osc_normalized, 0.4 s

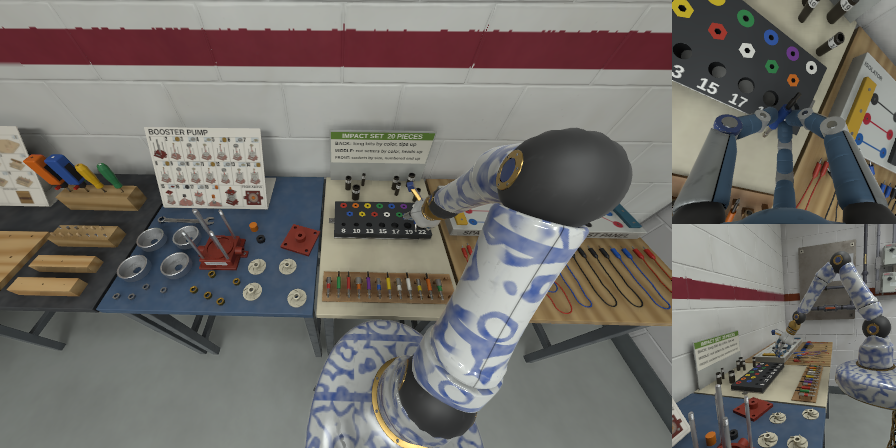R 555 -103 110, 54 -6 -84, 1 -100 8, 7, tips 0 -16 147, 9 6 145, -6 5 145. Base. Camera 16 153 728, 63 2 -78, 3 -100 0

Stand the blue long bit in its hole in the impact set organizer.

[0.391, 0.181, 0.031, 0.019, -0.463, 0.016, 1.00, 0.000, 0.000, 0.000, 0.000, 0.000, 0.000, 0.000, 0.000, 0.000, 0.000, 0.000, 0.000]
